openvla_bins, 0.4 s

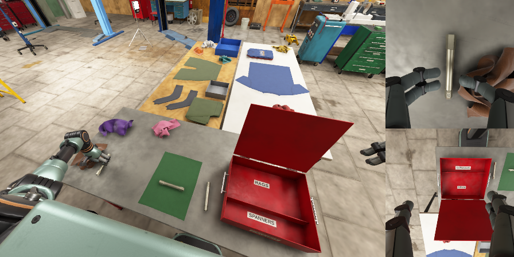R 450 70 287, 0 66 75, -97 -19 16, 126, tips 0 -75 146, 12 74 147, -12 74 147. L -536 199 838, 0 66 75, -99 -11 10, 28, tips 0 23 130, 12 -22 131, -12 -22 131. Base. Head 14 49. Camera 1655, 0 -66 -75

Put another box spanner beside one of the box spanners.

128 128 128 128 128 128 255 128 128 128 128 128 128 128 128 128 127 136 140 128 128 128 58 128 128 128 128 128 128 128 128 128 128 128 128 128 128
